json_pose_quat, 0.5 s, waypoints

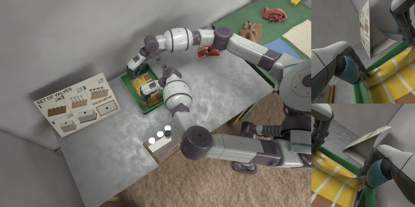R 1028 -121 101, 16 18 -97, 66 71 24, 0, tips 22 46 154, 33 61 154, 6 58 152. L 906 15 97, 24 18 -96, -76 -58 -29, 0, tips 19 -47 154, 25 -66 155, 5 -60 154. Base. Camera 611 542 1268, 17 -39 -91, -96 -27 -6
{"right": {"position": [1.028, -0.121, 0.101], "rotation": [0.042, 0.362, 0.925, 0.111], "gripper": 0.000, "thumb": [0.022, 0.046, 0.154], "index": [0.033, 0.061, 0.154], "middle": [0.006, 0.058, 0.152]}, "left": {"position": [0.906, 0.015, 0.097], "rotation": [0.133, -0.887, 0.438, -0.067], "gripper": 0.000, "thumb": [0.019, -0.047, 0.154], "index": [0.025, -0.066, 0.155], "middle": [0.005, -0.060, 0.154]}, "base": [0.000, 0.000, 0.000]}

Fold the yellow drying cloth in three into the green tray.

{"right": {"position": [1.007, -0.143, 0.074], "rotation": [0.038, 0.362, 0.925, 0.112], "thumb": [0.025, 0.078, 0.140], "index": [0.028, 0.041, 0.146], "middle": [0.007, 0.053, 0.149]}, "left": {"position": [0.886, -0.008, 0.070], "rotation": [0.133, -0.887, 0.438, -0.066], "thumb": [0.025, -0.080, 0.140], "index": [0.029, -0.044, 0.145], "middle": [0.007, -0.051, 0.149]}}
